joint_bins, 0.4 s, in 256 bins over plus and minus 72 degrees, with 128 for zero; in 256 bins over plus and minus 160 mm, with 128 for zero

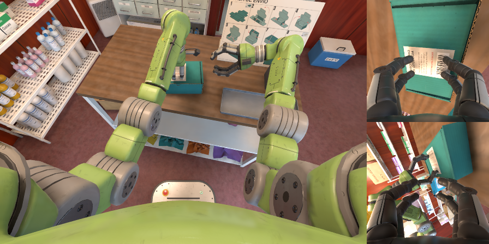R joints 19 14 72 14 117 -129 158, 606 -134 178, 14 92 -36, -32 -31 -90, 40, tips 18 -28 146, 18 28 146, -18 28 146, -18 -28 147. L joints -19 24 58 32 39 -124 61, 648 24 98, 25 0 -97, -97 0 -25, 59, tips 18 37 146, 18 -38 146, -18 -37 147, -18 38 146. Torso joints 629. Base. Head 0 63. Camera 95 -1 636, 45 0 -89, 0 -100 0

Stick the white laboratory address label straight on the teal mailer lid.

131 123 135 128 132 123 132 121 128 120 128 128 136 128 128 137 128 128 120 128 126 109 157 136 136 111 138 122 128 128 128 128 128 128 128 128 128 128 128 128 128 128 128 128 128 128
